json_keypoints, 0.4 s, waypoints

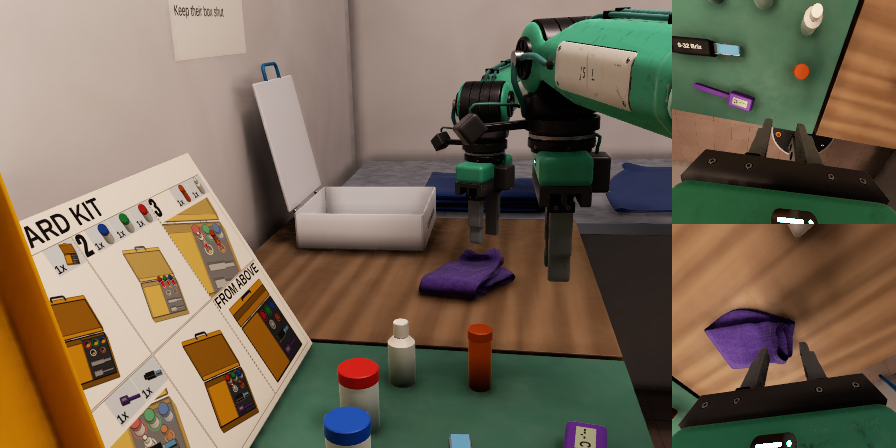R 492 -90 896, 0 -1 -100, -35 -94 1, 44. L 377 289 982, 0 0 -100, 10 -99 0, 35. Base. Camera 376 978 1223, 32 -91 -28, -95 -31 -6
{"right": {"points": [492.0, -89.5, 1015.9, 503.0, -60.2, 895.6, 480.5, -120.4, 896.1]}, "left": {"points": [376.9, 288.4, 1102.0, 379.7, 261.7, 981.9, 374.1, 315.9, 982.1]}, "base": [0.0, 0.0, 0.000]}

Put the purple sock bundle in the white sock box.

{"right": {"points": [534.3, 4.0, 1012.1, 536.8, 18.4, 887.9, 523.9, -49.7, 899.7]}, "left": {"points": [377.2, 289.7, 1101.5, 380.0, 262.8, 981.5, 374.4, 317.0, 981.6]}, "base": [0.0, -0.1, 0.000]}
